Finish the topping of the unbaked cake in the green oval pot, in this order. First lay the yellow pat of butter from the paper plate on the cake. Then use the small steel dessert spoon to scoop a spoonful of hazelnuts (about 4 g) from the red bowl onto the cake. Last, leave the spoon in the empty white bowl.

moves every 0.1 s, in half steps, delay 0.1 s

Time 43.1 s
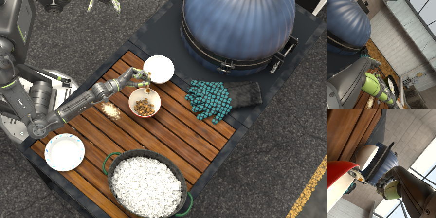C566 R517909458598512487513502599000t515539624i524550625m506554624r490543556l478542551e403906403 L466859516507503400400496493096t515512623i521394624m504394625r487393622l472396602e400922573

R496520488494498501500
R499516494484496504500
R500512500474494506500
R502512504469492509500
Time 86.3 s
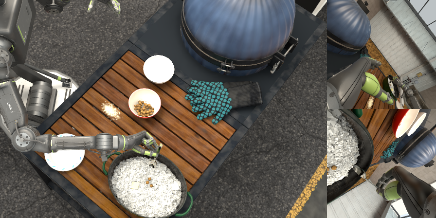C566 R525895374588516455535543583000t515538624i524552625m506551624r490543556l478542551e401876378 L466859515507503400400496493096t515512623i521394624m504394625r487393622l472396602e399922573

R503478617496478506500
R503498617496478506500
R501510618494476505500
R501516618493476504500
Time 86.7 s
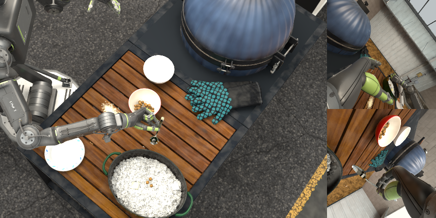C566 R526890400593519469519547586000t515538624i524552625m506551624r490543556l478542551e406876381 L466859515507503400400496493096t515512623i521394624m504394625r487393622l472396602e399922573

R501516621493476504500
R500516619493476504500
R500518619492476502500
R499518617494476501500
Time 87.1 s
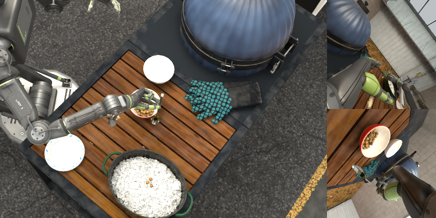C566 R527895426597521485502552585000t515538624i524552625m506551624r490543556l478542551e413880387 L466859515507503400400496493096t515512623i521394624m504394625r487393622l472396602e399922573

R497516618492476502500
R499514617491478500500
R498512620490478498500
R497512618489476496500
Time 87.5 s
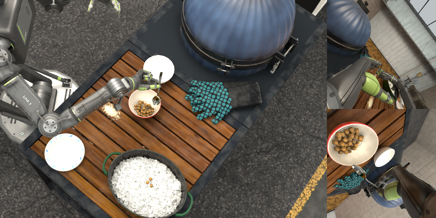C566 R528899453598522501487557581000t515538624i524552625m506551624r490543556l478542551e422883397 L466859516507503400400496493096t515512623i521394624m504394625r487393622l472396602e399922573

R496512616489476496500
R496512616489478496500
R496512612489480496500
R494516604489480496500
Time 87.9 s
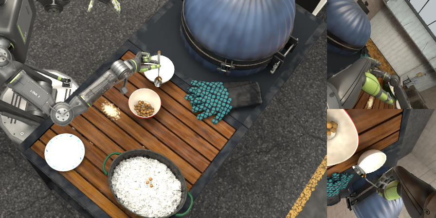C566 R528903479597520516475564573000t515538624i524552625m506551624r490543556l478542551e431884410 L467859516507503400400496493096t515512623i521394624m504394625r487393622l472396602e399922573

R496516581491484496500
R496512554496490496500
R497506524m500496498
R496500506500498500500
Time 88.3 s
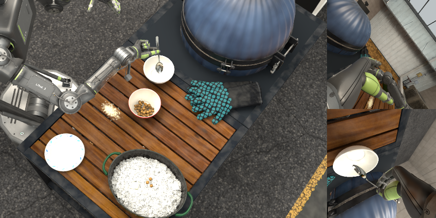C566 R527906498595519526469569565000t515538624i524552625m506551624r490543556l478542551e436885421 L467859516507502400400495493096t515512623i521394624m504394625r487393622l472396602e399922573

hold
hold
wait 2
R498498496
R497498495
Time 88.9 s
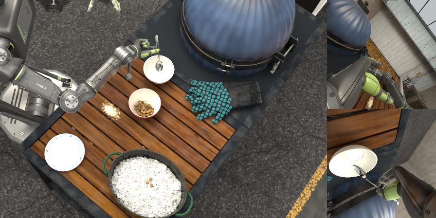C566 R527907499595519526468569565000t515538624i524552625m507551624r490543556l478542551e436885422 L466859516507503400400496493096t515512623i521394624m504394625r487393622l472396602e399922573

R498498496
hold
hold
hold
R497512504496500502500
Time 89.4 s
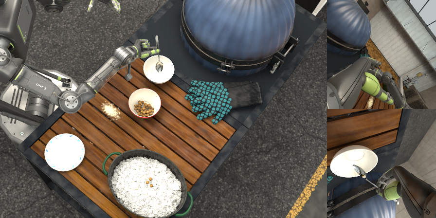C566 R527907498595519526468569565000t515538624i524552625m507551624r490543556l478542551e436885422 L467859516507503400400496493096t515512623i521394624m504394625r487393622l472396602e399922573

R496528506495500503500
R497542508492498502500
R497546508492498502500
R496538506495498503500
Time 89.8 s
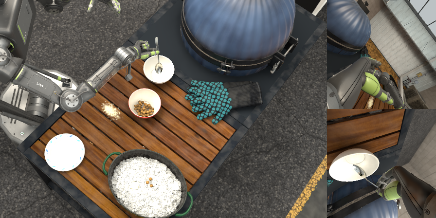C566 R527913500594521526467571562000t515538624i524552625m507551624r490543556l478542551e436886424 L466859516507503400400496493096t515512623i521394624m504394625r487393622l472396602e399922573

R497526504
R498520501
R497516499t500508497i499496499m499497499
R498506496t500503499i500499499m500499499
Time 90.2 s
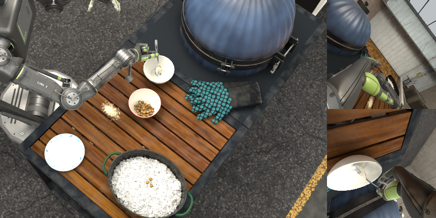C566 R527920501594523526465572560000t515538624i524552625m507551624r490543556l478542551e436888426 L467859516507503400400496493096t515512623i521394624m504394625r487393622l472396602e399922573

R500498496t500499500i500501500m500501500
R500494496t500497500i500503500m501503500
Rt500495500i500505500m500505500
Rt500493500i500509500m500509501r500498504l500498504
